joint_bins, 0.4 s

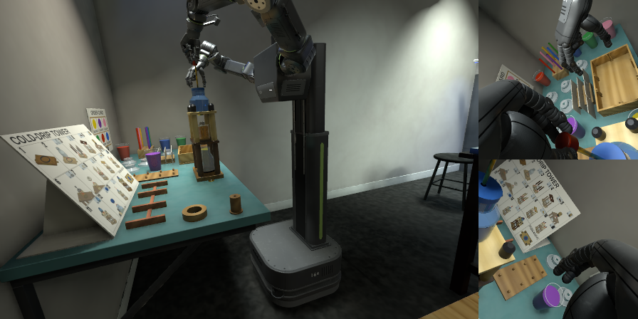R joints 128 60 -104 131 88 -67 50, 429 -149 1154, 0 0 -100, 91 41 0, 64, tips 13 1 105, 20 78 106, 5 78 105, -8 33 56, -18 33 50. L joints 124 38 -95 104 120 -62 1, 451 31 1228, -1 0 -100, -41 91 0, 12, tips 13 -27 104, 20 -51 105, 5 -51 105, -8 -36 47, -18 -35 43. Torso joints 743. Base. Camera 569 1002 1032, -27 -93 -24, -95 29 -7

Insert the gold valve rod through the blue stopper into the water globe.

128 128 128 128 128 128 128 204 128 128 128 128 128 128 128 128 128 128 128 128 128 128 128 126 129 127 131 125 131 129 0 128 128 128 128 128 128 128 128 128 128 128 128 128 128 128 128 128 128 128
